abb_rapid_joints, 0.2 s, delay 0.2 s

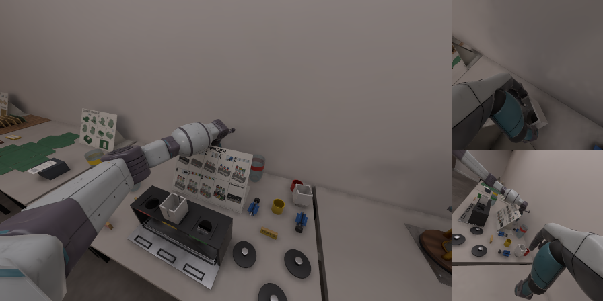R joints 126 91 -97 111 -51 57 130, 578 -421 364, 13 22 -97, 49 83 26, 60, tips 21 3 153, 21 112 154, 8 55 93. L joints 89 39 -69 64 46 -87 89, 895 404 92, -8 -19 -98, -40 -89 21, 63, tips 22 -15 153, 30 -98 155, 6 -98 154. Torso joints 481. Base. Camera 197 35 683, 76 33 -56, 39 -92 0
T_ROB_R: MoveAbsJ [125.7,91.3,-97.2,110.6,-51.0,57.4,130.2], vmax, fine, tool0;
T_ROB_R: g_MoveTo 59.7;
T_ROB_R: Set_thumb [21.3,3.5,153.3];
T_ROB_R: Set_index [21.0,112.4,154.4];
T_ROB_R: Set_middle [8.4,54.7,92.5];
T_ROB_L: MoveAbsJ [89.5,39.0,-68.6,64.3,46.0,-86.7,89.4], vmax, fine, tool0;
T_ROB_L: g_MoveTo 62.7;
T_ROB_L: Set_thumb [21.9,-15.0,153.2];
T_ROB_L: Set_index [30.0,-97.9,154.7];
T_ROB_L: Set_middle [5.6,-98.2,154.4];
Set_torso [480.6];
Set_base [0.0,0.0,0.0];

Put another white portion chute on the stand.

T_ROB_R: g_MoveTo 60.0;
T_ROB_R: Set_thumb [21.4,3.8,153.3];
T_ROB_R: Set_index [21.1,113.2,154.4];
T_ROB_R: Set_middle [8.4,54.9,92.0];
T_ROB_L: MoveAbsJ [89.8,39.2,-68.4,64.6,46.1,-87.2,89.3], vmax, fine, tool0;
T_ROB_L: g_MoveTo 47.4;
T_ROB_L: Set_thumb [22.8,-33.7,151.3];
T_ROB_L: Set_index [29.9,-84.4,153.1];
T_ROB_L: Set_middle [5.6,-89.1,153.3];
Set_base [-0.1,0.0,0.0];
